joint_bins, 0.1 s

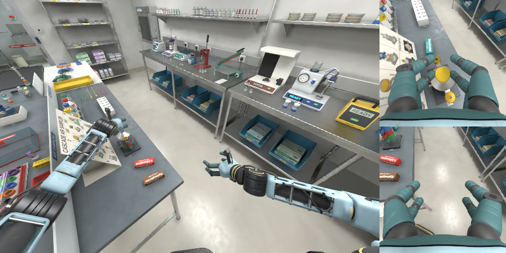R joints 23 68 -61 130 2 -40 153, 464 -162 160, 74 34 -58, 42 -91 0, 83, tips 19 -50 131, 19 49 131, -19 49 131, -19 -49 131. L joints 46 32 -37 66 14 -48 131, 737 356 202, 79 21 -57, 25 -97 0, 26, tips 19 21 131, 19 -21 131, -19 -21 131, -19 22 131. Torso joints 842. Base. Camera 138 -8 698, 73 -7 -68, -10 -100 0

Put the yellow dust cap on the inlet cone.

128 128 128 128 128 128 128 188 128 128 128 128 128 128 128 128 128 128 128 128 127 127 128 126 127 131 128 59 128 128 128 128 128 128 128 128 128 128 128 128 128 128 128 128
